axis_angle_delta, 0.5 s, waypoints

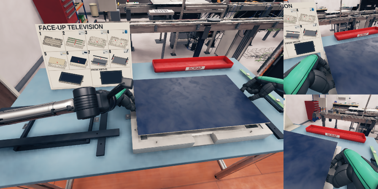R 448 -478 63, 0 54 -84, 100 0 0, 8, tips 13 31 125, 15 64 126, 6 44 74, -10 40 66, -21 39 60. L 442 -21 63, 1 -55 -84, -100 -3 1, 8, tips 14 -31 124, 15 -64 125, 7 -44 74, -10 -40 66, -22 -39 59. Base. Head -6 40. Camera 133 -10 444, 69 -8 -72, -10 -99 1

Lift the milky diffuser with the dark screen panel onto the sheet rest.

right position: -0.4 12.6 1.4; rotation: 0.28 0.09 0.95 0.9; gripper: 0.7; thumb: 0.5 0.0 0.0; index: 0.0 -0.2 -0.1; middle: 0.0 0.0 0.0; ring: 0.0 0.0 -0.1; little: 0.0 0.0 -0.1
left position: -0.6 11.6 1.6; rotation: -0.04 -0.02 -1.00 0.8; gripper: 0.8; thumb: 0.4 -0.1 0.0; index: 0.0 0.1 0.0; middle: 0.0 0.0 0.0; ring: 0.0 0.0 0.0; little: 0.0 0.1 0.0
base: 0.0 0.1 0.0
head: 0.1 -0.2
